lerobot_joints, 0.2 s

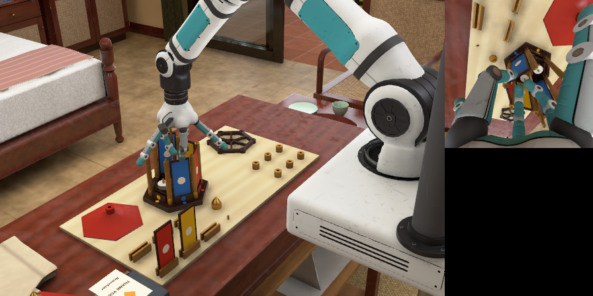R joints 5 48 89 2 44 25, 637 -43 177, 1 3 -100, 85 -52 -1, 19, tips 0 -18 146, 112 -37 129, 10 14 146, -10 14 147, -113 -37 129. Torso joints 759. Base. Camera -240 844 875, 56 -68 -49, -78 -62 -4
{"j1.pos": 4.9, "j2.pos": 47.7, "j3.pos": 89.1, "j4.pos": 2.2, "j5.pos": 43.5, "j6.pos": 24.9, "grip.pos": 12, "thumb_x.pos": 0.0, "thumb_y.pos": -18.0, "thumb_z.pos": 146.2, "index_x.pos": 112.3, "index_y.pos": -36.5, "index_z.pos": 129.5, "middle_x.pos": 10.2, "middle_y.pos": 14.3, "middle_z.pos": 146.4, "ring_x.pos": -10.0, "ring_y.pos": 14.0, "ring_z.pos": 146.7, "little_x.pos": -112.6, "little_y.pos": -36.8, "little_z.pos": 129.3, "t1.pos": 758.6, "forward.pos": 0.0, "left.pos": 0.0, "turn_left.pos": 0.0}

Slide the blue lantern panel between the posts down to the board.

{"j1.pos": 5.0, "j2.pos": 45.0, "j3.pos": 88.4, "j4.pos": 1.7, "j5.pos": 47.1, "j6.pos": 19.9, "grip.pos": 14, "thumb_x.pos": 0.0, "thumb_y.pos": -18.3, "thumb_z.pos": 146.2, "index_x.pos": 113.4, "index_y.pos": -36.9, "index_z.pos": 128.5, "middle_x.pos": 10.6, "middle_y.pos": 15.1, "middle_z.pos": 146.5, "ring_x.pos": -10.5, "ring_y.pos": 14.9, "ring_z.pos": 146.9, "little_x.pos": -112.1, "little_y.pos": -36.3, "little_z.pos": 129.6, "t1.pos": 758.6, "forward.pos": 0.0, "left.pos": 0.0, "turn_left.pos": 0.0}
